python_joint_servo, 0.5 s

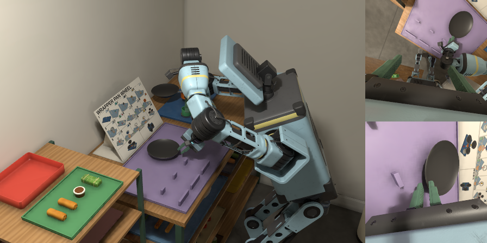R joints 112 23 -108 121 44 -97 33, 475 -107 884, 60 -22 -77, 73 -26 64, 14. L joints 146 19 -76 84 -60 115 -104, 425 76 1267, 0 0 -100, 0 -100 0, 110. Torso joints 423. Base. Camera 286 1674 2193, 9 -84 -54, -99 -10 0
right.servo_j([1.948, 0.406, -1.882, 2.120, 0.763, -1.690, 0.569])
right.gripper.move(0.014)
left.servo_j([2.553, 0.334, -1.321, 1.469, -1.054, 2.006, -1.821])
left.gripper.move(0.110)
torso.move(0.423)
base.move(0.000, 0.000, 0.000)

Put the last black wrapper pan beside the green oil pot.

right.servo_j([1.938, 0.415, -1.891, 2.093, 0.743, -1.661, 0.551])
